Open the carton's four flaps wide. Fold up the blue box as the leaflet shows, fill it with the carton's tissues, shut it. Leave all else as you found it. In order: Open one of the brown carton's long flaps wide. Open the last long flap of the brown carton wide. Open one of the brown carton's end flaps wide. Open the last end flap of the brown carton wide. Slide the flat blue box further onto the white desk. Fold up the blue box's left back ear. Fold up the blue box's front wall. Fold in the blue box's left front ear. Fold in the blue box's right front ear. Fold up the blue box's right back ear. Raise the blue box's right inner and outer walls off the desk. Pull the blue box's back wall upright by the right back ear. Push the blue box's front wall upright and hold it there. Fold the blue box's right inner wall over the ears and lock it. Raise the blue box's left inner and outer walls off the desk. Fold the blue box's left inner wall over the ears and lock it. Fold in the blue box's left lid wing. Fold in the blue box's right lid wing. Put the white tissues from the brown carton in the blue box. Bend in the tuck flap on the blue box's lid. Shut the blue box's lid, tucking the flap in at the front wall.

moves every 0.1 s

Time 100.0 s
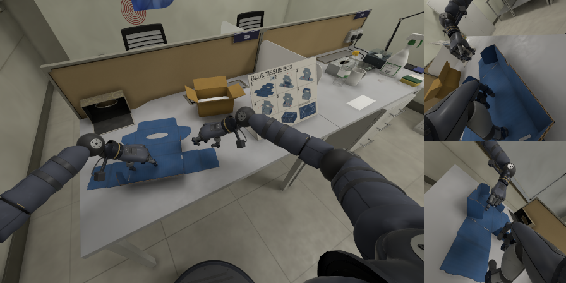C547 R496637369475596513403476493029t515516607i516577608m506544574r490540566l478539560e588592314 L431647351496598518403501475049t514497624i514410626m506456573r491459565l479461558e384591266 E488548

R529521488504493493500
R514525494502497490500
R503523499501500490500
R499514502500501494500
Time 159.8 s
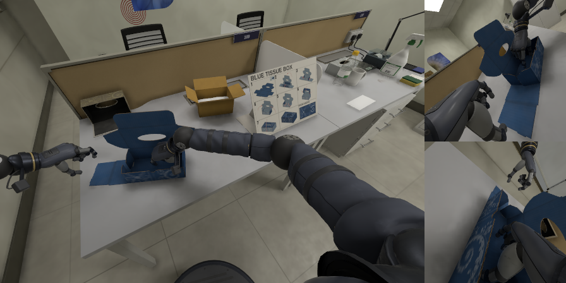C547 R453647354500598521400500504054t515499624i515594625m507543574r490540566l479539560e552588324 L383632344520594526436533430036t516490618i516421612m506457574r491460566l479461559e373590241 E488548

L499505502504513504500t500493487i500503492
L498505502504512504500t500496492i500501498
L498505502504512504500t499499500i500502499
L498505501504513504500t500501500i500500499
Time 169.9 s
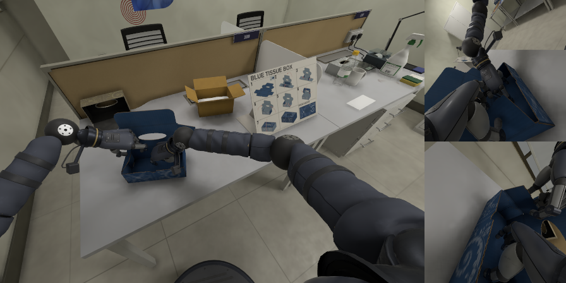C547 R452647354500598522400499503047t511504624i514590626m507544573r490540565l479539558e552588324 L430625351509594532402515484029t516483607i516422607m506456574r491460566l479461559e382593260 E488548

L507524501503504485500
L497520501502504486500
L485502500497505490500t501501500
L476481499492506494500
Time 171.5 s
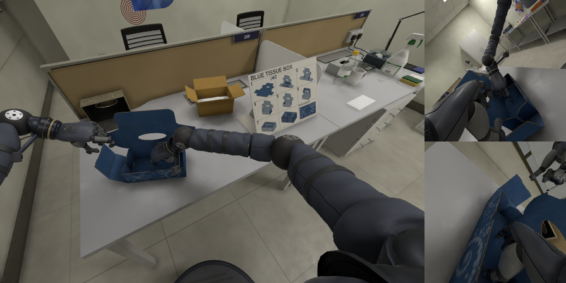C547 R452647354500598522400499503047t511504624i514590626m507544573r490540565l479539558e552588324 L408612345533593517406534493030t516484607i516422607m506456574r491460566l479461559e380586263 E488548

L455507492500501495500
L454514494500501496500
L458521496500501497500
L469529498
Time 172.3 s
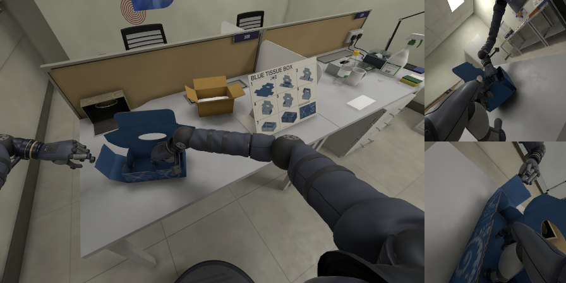C547 R452647354500598522400499503047t511504624i514590626m507544573r490540565l479539558e552588324 L388630341539590518409541495030t516484607i516422607m506456574r491460566l479461559e383585269 E488548

hold
hold
hold
L514505503
L528508505500500498500e499512489
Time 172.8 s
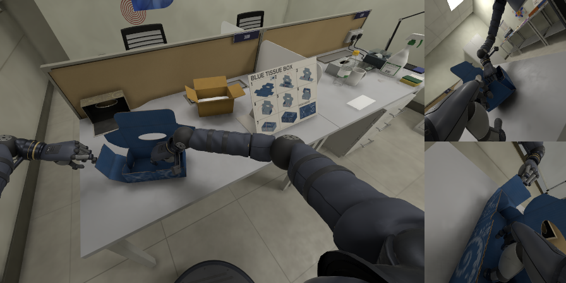C547 R452647354500598522400499503048t511504624i514590626m507544573r490540565l479539558e552588324 L390631342539590518409540495030t516484607i516422607m506456574r491460566l479461559e383587268 E488548

L535509506500501495500
L534509506500501493500
L533511506501501492500
L529512505501501492500
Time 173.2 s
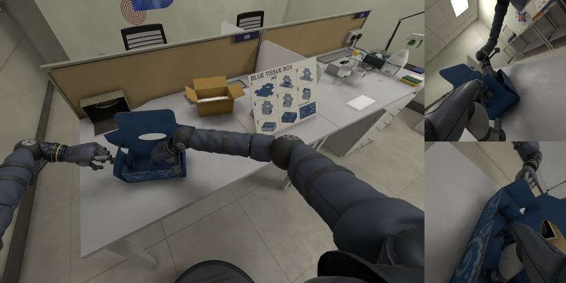C547 R452647354500598522400499503048t511504624i514590626m507544573r490540565l479539558e552589324 L405634344547587518412548496030t516484607i516422607m506456574r491460566l479461559e386593266 E488548

L525508505500501496500
L523503505500500502500
L521500504500499505500i500501501
L519500504499499507500
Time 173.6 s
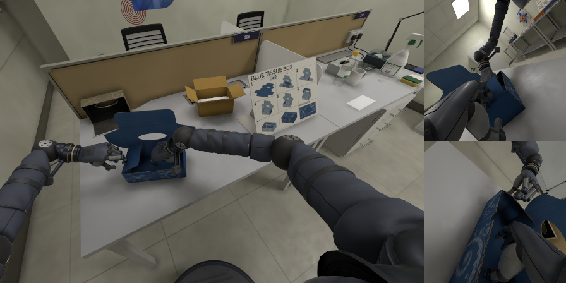C547 R452647354500598522400499503048t511504624i514590626m507544573r490540565l479539558e552589324 L415635345547586518412548497028t516484607i516425606m506456574r491460566l479461559e388597264 E488548

L518501504498499508500i499498502
L515502504498498509500i499498502
L511503504499498510500
L508504503499499510500
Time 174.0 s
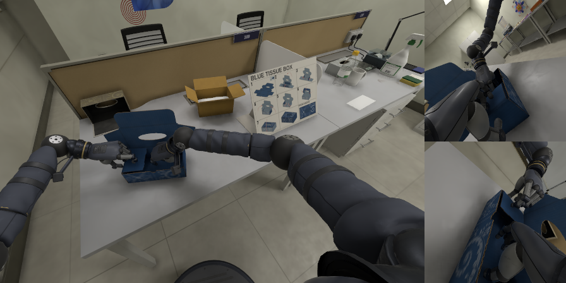C547 R452647354500598522400499503048t511504624i514590626m507544573r490540565l479539558e552589324 L422635346535592517407536494029t516484607i516422609m506456574r491460566l479461559e387597263 E488548

L504503503499499506500i500499500
L500502502
Li500500499
L499501502500500500500
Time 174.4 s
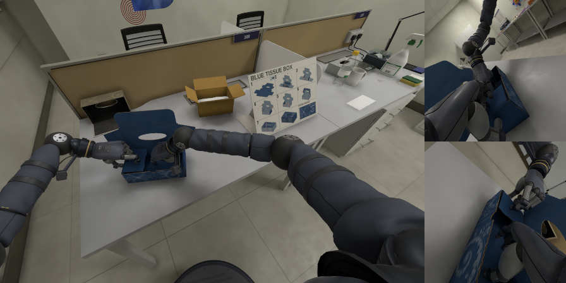C547 R452647354500598522400499503048t511504624i514590626m507544573r490540565l479539558e552589324 L422636346529594517405531493030t516484607i516421608m506456574r491460566l479461559e386597262 E488548

hold
L500502502500500501500t501497500i501504500e497497500
L500504502499499507500t501495500i501504500
L500505502498498513500i501505500
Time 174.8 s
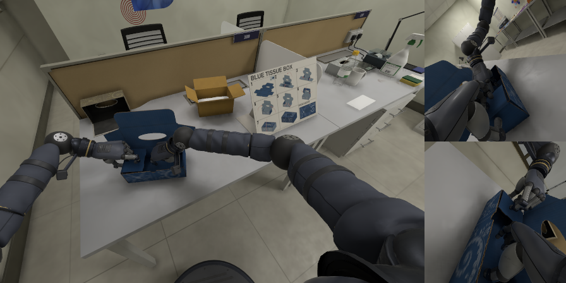C547 R452646354500598522400499503048t511504624i514590626m507544573r490540565l479539558e552588324 L422636346525595517404527492026t516482607i516424608m506456574r491460566l479461559e385595262 E488548

L500506502498497516500t500501500i500505500
L499506503497497518500i500505500
L499506502497498519500i501505500
L499505502497498518500t500497499i500502499
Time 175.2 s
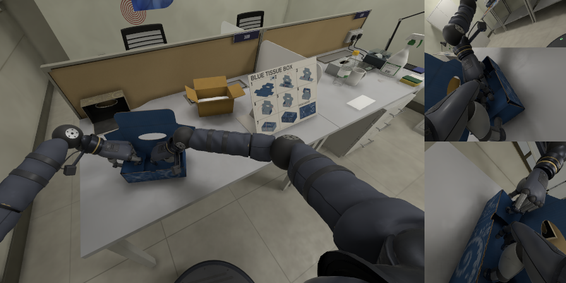C547 R452646354500598522400499503048t511504624i514590626m507544573r490540565l479539558e552588324 L422638346499599514401501488024t516482607i517430608m506456574r491460566l479461559e384592264 E488548

L498505502498497518500t500495499i500502499m500500498r499499498l500500499
L497504502498497518500t500495499i500503499m500500497l500500498
L497504502498498517500t500496499i500504499r500500497l500500498
L497503502497498516500m500500498r500500498
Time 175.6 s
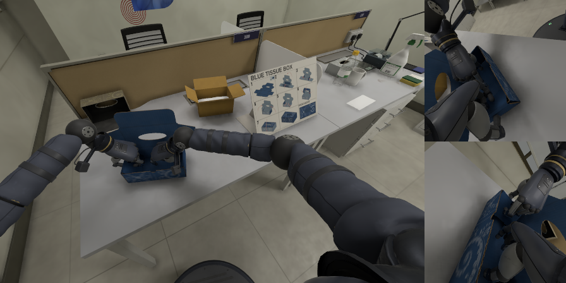C547 R452646354500598522400499503047t511504624i514590626m507544573r490540565l479539558e552588324 L420639346473596511405474485018t516477606i517432607m506456572r490460564l478461558e384589267 E488548

L497502502498498514500t501497500i501503500l501500499
L497501502498498512500i501503500
L498501502499499510500t500497500i500503500
L498502502499499508500t500497500i500504500
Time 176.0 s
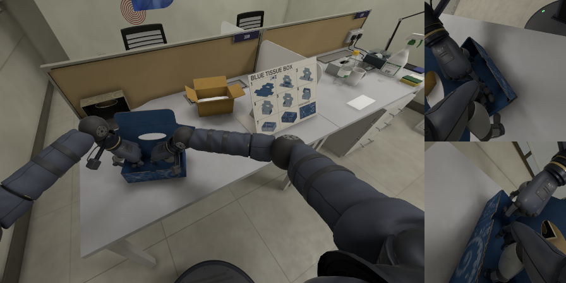C547 R452646354500598522400499503047t511504624i514590626m507544573r490540565l479539558e552588324 L418639346455589507411457483014t517474606i518435607m506456570r490460563l479461557e386588271 E488548

L497501501t500497499
Lt501497499i501504499
L498501501t501496499i501505499m500500499r500499499l500500499
L498501501
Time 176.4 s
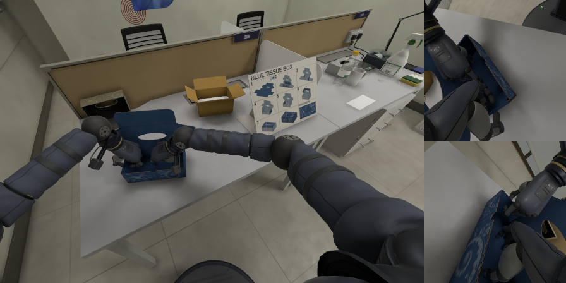C547 R452646354500598522400499503048t511504624i514590626m507544573r490540565l479539558e552588324 L418638346452587507413454482009t517471606i518438607m506456570r490459563l479461557e386587272 E488548

L498501501t500496499i500505499
L498501501t501495499i501505499m500500499r500500499l500499499
L497501501t501494498i501506498
L497500501t501494498i501507497r500500499
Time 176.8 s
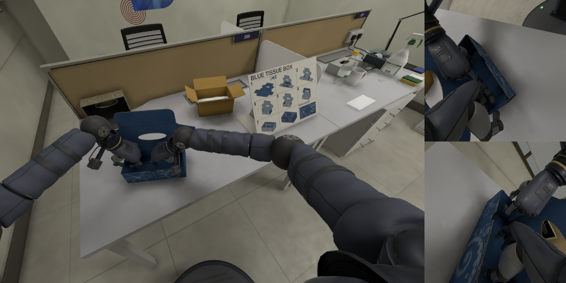C547 R452646354500598522400499503047t511504624i514590626m507544573r490540565l479539558e552588324 L417638346452588507413454482006t517469606i518439607m506456569r490459561l478460555e385587271 E488548

L496500501500501497500t500493497i501509496m500500499
L496499501500501492500t501493497r500500499l500500499
L496499501501502488500t501492496i502510496
L496499501502502486500i502510496m500500499r500499499
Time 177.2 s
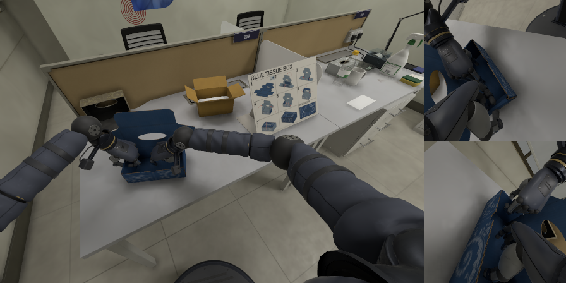C547 R452646354500598522400499503047t511504624i514590626m507544573r490540565l479539558e552588324 L417638346464593509407466484003t518466606i518440607m506457568r490459560l478460554e384588269 E488548

L496500501502502484500t501493496i502510496r500499499l501500499
L497501501502502485500t501492496i502511495m500499499r500499499
L497501501501501490500t501491496i502512494m500499499r500500499
Lt501491496i502513494r500500499l500499499
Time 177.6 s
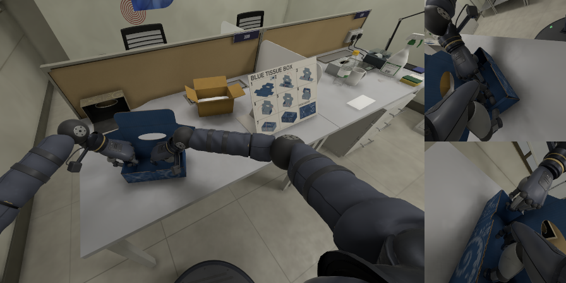C547 R452646354500598522400499503047t511504624i514590626m507544573r490540565l479539558e552588324 L418638346481598511403483485001t518465605i519442607m506456566r490458559l479460554e383590265 E488548

Lt501490495i502513493m500500499r500500499
Lt501489495i503514493m500500499
Lt501488494i502514492m500500499r500499499l500500499
Li503514491m500500499
hold
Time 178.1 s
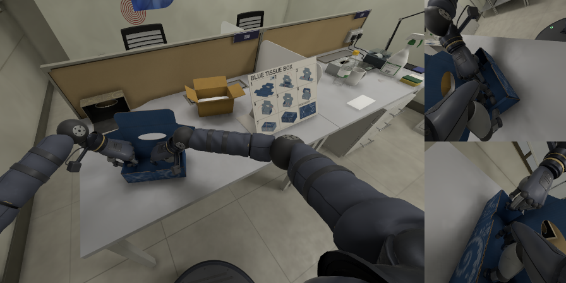C547 R452646354500598522400499503047t511504624i514590626m507544573r490540565l479539558e552588324 L418637346481598512403483485001t518465606i520442608m506456565r490457558l478459552e383590265 E488548

Lt501487492i502516490m500500499r499500499
hold
hold
Lt502486492m500499499r500499499l500499499
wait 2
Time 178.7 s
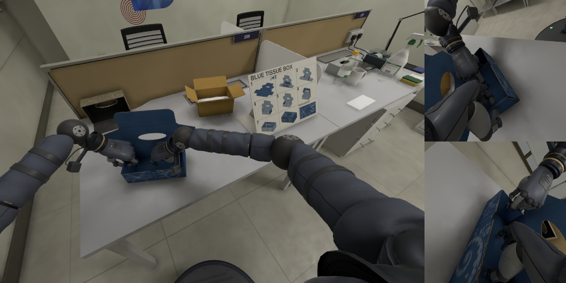C547 R452646354500598522400499503047t511504624i514590626m507544573r490540565l479539558e552588324 L418637346481598511403483485001t517464606i518442607m506455564r490457557l478458551e383590265 E488548

L498502501500500502500t501493496i502509495
L499502502499499505500t500501500i500501500r500501500l500501501
L501503502499499509500t500501500i500499500
L502504502498498512500t500502500i499497500e502494508
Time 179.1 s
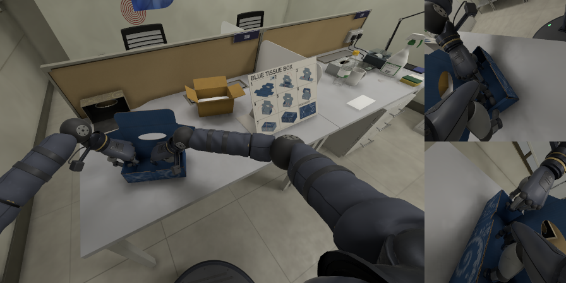C547 R452646354500598522400499503047t511504624i514590626m507544573r490540565l479539558e552588324 L418637346475596511404476485003t517466607i518442607m506455563r490457557l478459552e383589266 E488548

L502506502498498514500t500503500i499496500
L503507502498498514500t500504501i499496500
L503508502498499510500t500504501
L502509502499499506500t500502500i500498500
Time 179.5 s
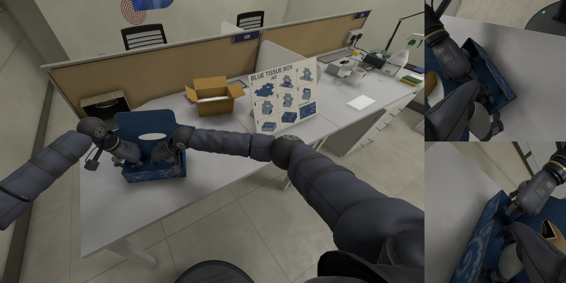C547 R452647354500598522400499503048t511504624i514590626m507544573r490540565l479539558e552589324 L418639346457590507410459483010t517471608i518437607m506455563r490458557l478459552e385588270 E488548

L500510502500500502500t500501498
L500511502500500499500t500500498
L500510501t500499498
L500508501
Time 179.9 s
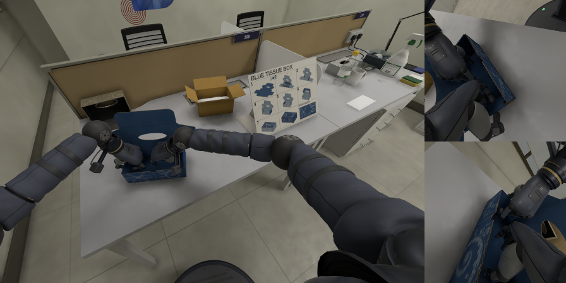C547 R452647354500598522400499503048t511504624i514590626m507544573r490540565l479539558e552589324 L419643346456590507411458483012t517472606i518436607m506455563r490458557l478459552e386589270 E488548

L500505502t500498500i500501500m500502511r500502509l501502507
L500504502t500496499i500504499m500502509r500502507l501502506
Lt501493498i501506498m500500503r500500502l501500502
Lm500500497r500500497l501499498
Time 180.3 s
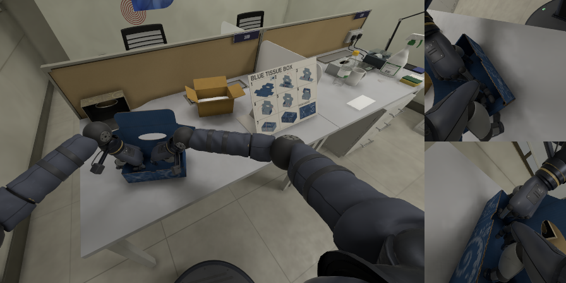C547 R452647354500598522400499503048t511504624i514590626m507544573r490540565l479539558e552589324 L419644346456590507411458483010t517472606i518436607m506456571r490459563l478461557e386589270 E488548

Li501505499r500500497
Lt500495498i500503499m500500497r500500497l501499498
Lt500496498m500500497l500499498
Lt501493497i501505498m500500497r500499498l500500498
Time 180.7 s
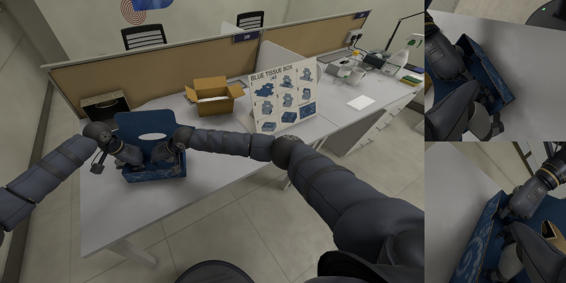C547 R452647354500598522400499503048t511504624i514590626m507544573r490540565l479539558e552589324 L419644346456590507411458483010t517471606i518437607m506456567r490459559l479459554e386589270 E488548

Lt501488495i502510496m500499498l500500499
L499503502t502483492i503514493m500499498r500499498l500499499
Lm500499498l500499498
Lt502482492i502512495r500499498
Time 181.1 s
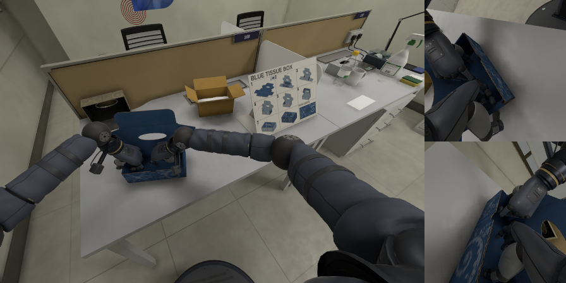C547 R452647354500598522400499503048t511504624i514590626m507544573r490540565l479539558e552589324 L418644346456590507411458482003t518468605i520445603m506455564r490458557l478458552e386589270 E488548

L501502502t501483493i500507499
L501502501m500500499
L500503502t502484491i500506499
L499504502t503484490
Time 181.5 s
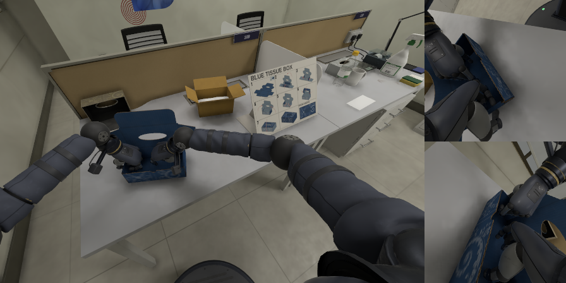C547 R452647355500598522400499503048t511504624i514590626m507544573r490540565l479539558e552589324 L417643346457590508411458483000t517466606i519446604m506455563r490457556l478458551e385589270 E488548

L499504502
L498503502
hold
L498503502
hold
hold
hold
L499502502500500500500
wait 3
L499502502
hold
Lt503484489i501507498
hold
Lt503486493i501506499
Lt501495497i500502499
L499503502t500501500i500499500
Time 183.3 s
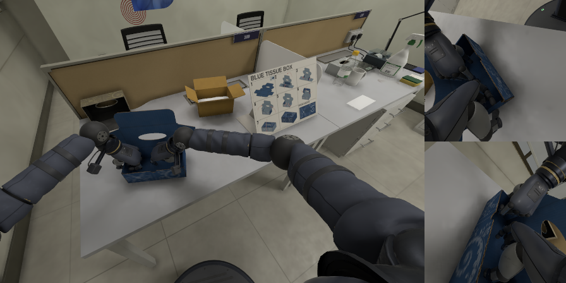C547 R452647354500598522400499503047t511504624i514590626m507544573r490540565l479539558e552588324 L417643345457590508411458483000t517465606i519445605m506455563r490457556l478458551e385589270 E488548

Lt500502500i500498500
Lt500503499i499497500
Lt500504500i499497500
L499502502
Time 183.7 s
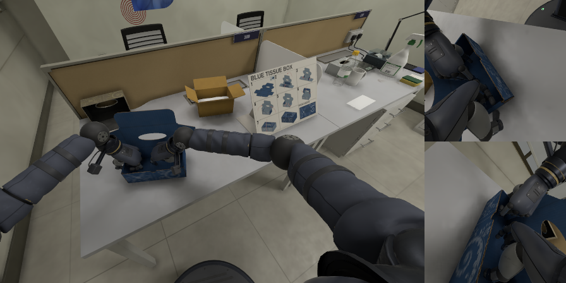C547 R452647354500598522400499503047t511504624i514590626m507544573r490540565l479539558e552588324 L417643345456590508411458483006t517469606i519442604m506455562r490457556l478458551e385589269 E488548

Lt500501500i500499500
Lm500500501
L500502502
L501501502
L501499502500500498500i499499501m500500502r500501502l500501501
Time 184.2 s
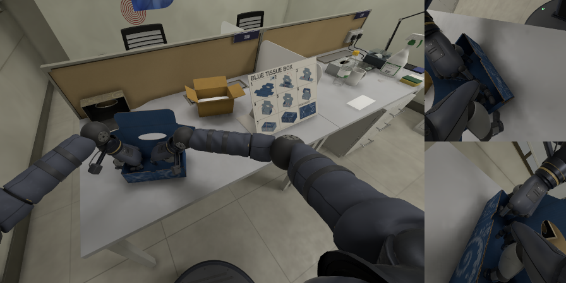C547 R452647354500598522400499503048t511504624i514590626m507544573r490540565l479539558e552588324 L418643346457590508411458483007t517470606i519441605m506455563r490458556l478458551e385589270 E488548

L501497502500501496500i499497502m500501505r500501504
L500494502500501492500m500501505l500501501
L500492502501501488500l500500502
L499491502502502486500r500500502
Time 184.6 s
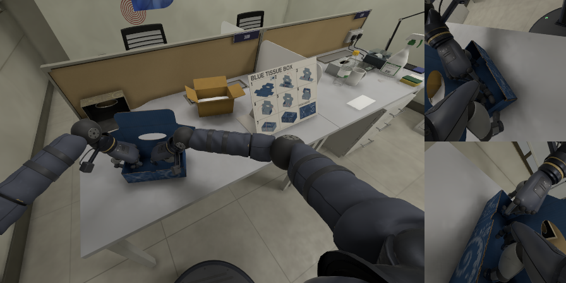C547 R452647354500598522400499503048t511504624i514590626m507544573r490540565l479539558e552588324 L418640346469595510406471484008t517470606i518438607m506456569r490458560l478459553e384589268 E488548

L498493501502502485500
L498495502501502487500r500501501l501500502
L499498502500501491500
L499500502500501495500m500500502r500500502
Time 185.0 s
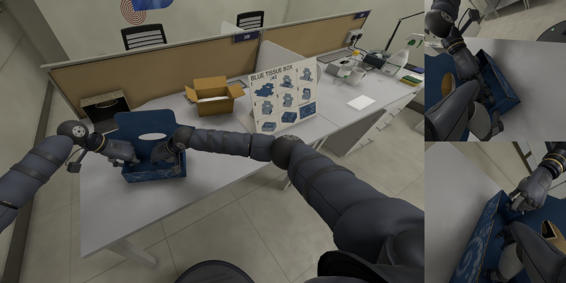C547 R452647354500598522400499503048t511504624i514590626m507544573r490540565l479539558e552589324 L419638346485598512402487486008t517470606i518438607m506456569r490459562l479459555e383590265 E488548

Lr500500502l500500502
Lm500500502
Li500499501m500500502r500500502
Lt500497500i500502501m500500504r500501503l501501503
L499502501500500501500t500495500i500504501
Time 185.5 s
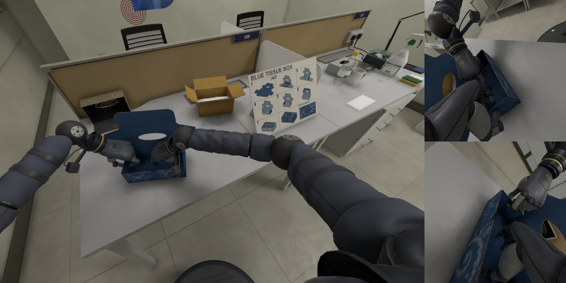C547 R452647354500598522400499503048t511504624i514590626m507544573r490540565l479539558e552589324 L419638346486598512402488486007t517469606i518438607m506456572r490460565l479460558e383590265 E488548

L498502501499500502500
L498502501499499502500t500502500i500505500
L498501502500499502500i501505500
Li501505500
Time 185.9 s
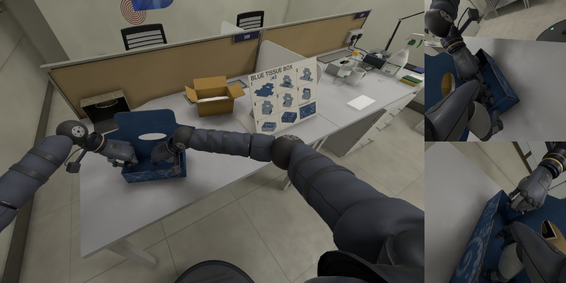C547 R452647354500598522400499503048t511504624i514590626m507544573r490540565l479539558e552589324 L418638346483598512402485486004t517469606i518444608m506456574r490460566l479461560e382589265 E488548

L497501502i501505500
L497502501499500500500t500498500i500502499
Lt501492498i501506496m500500498r500499498l500500498
L498502502t501487494i502511491m500500497r500500497
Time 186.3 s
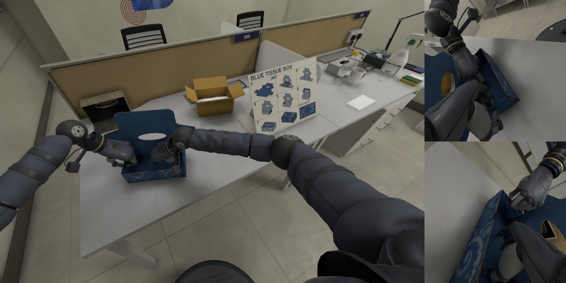C547 R452647354500598522400499503047t511504624i514590626m507544573r490540565l479539558e552588324 L418637346483598512402485486001t517467606i519445608m506456574r490460566l479460559e382589265 E488548

Lt502485492i503515489m500500497r500500497l500500497
Lm500500497r500500497
Lt502486493i503517489m500500497r500500497l501500498
Lm500500497r500500497l501499498
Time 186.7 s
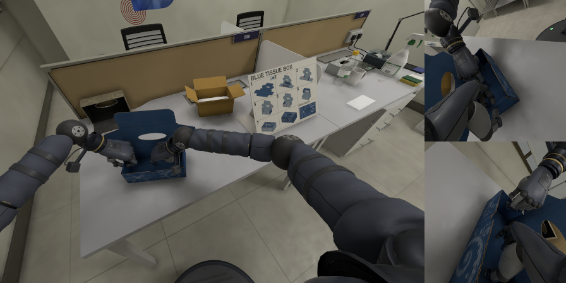C547 R452647354500598522400499503047t511504624i514590626m507544573r490540565l479539558e552588324 L418638346483598512402485486000t518464605i519446608m507456570r490460562l479460556e382589265 E488548

Lm500500497r500500497l500499498
Lm500500497r500500497l500500498
L497502502500500500500t502487492i504516489m500500497l500500498
L497502502501500495500t501491495i503513492m500500497r499499498l500499498
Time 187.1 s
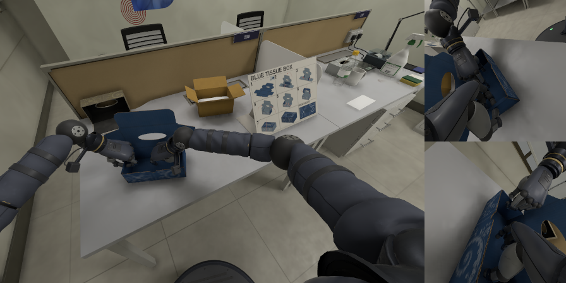C547 R452647354500598522400499503047t511504624i514590626m507544573r490540565l479539558e552588324 L418637346484598512402485486000t518464606i519446608m507456566r491460558l479460553e382589265 E488548

L497503502502501488500t501493496i502511493m500500497l500499498
L497503502502502485500t501494497i502509494m500499498
L497505501501502484500t501496498i501508495r500499499l500499499
L497507501501502487500i500507496
